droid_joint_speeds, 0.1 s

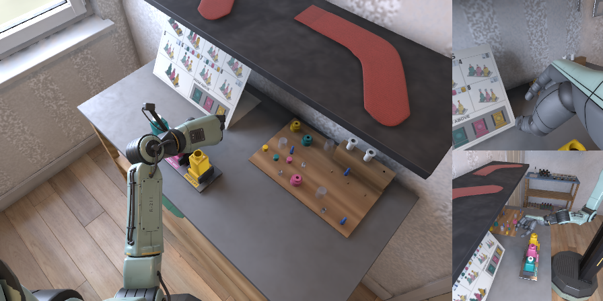R joints -58 6 107 -46 -68 101, 511 430 164, 46 57 -68, 85 -50 16, 22, tips 19 28 149, 20 86 150, 8 52 89, -13 49 80. Torso joints 694. Base. Camera 237 -91 888, 30 46 -83, 83 -55 -1

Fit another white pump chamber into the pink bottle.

[0.64, -0.11, 0.12, 0.54, 0.44, -0.51, 0.81, 0.005, -0.011, 0.001, 0.000, 0.000, 0.000, 0.000, 0.000, 0.000, 0.000, 0.000, 0.000, 0.000, 0.000, 0.000, 0.00]
